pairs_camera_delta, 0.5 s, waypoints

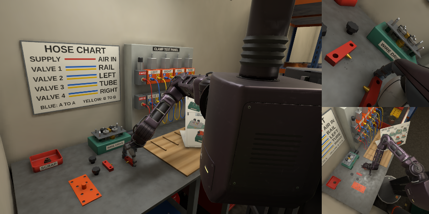R -142 241 823, -4 95 30, -67 -25 70, 68, tips 13 -1 104, 20 83 106, 5 77 105, -9 34 56, -18 32 50. Base. Camera 497, 4 -95 -30

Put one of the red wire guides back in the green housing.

position x=+0 y=-19 z=-6 grip=-18 thumb thumb_x=+0 thumb_y=+12 thumb_z=+0 index index_x=+0 index_y=-2 index_z=+1 middle middle_x=+0 middle_y=-6 middle_z=+0 ring ring_x=+0 ring_y=+0 ring_z=-4 little little_x=+1 little_y=+1 little_z=-4 | base forward=+0 left=+0 turn_left=+0.0
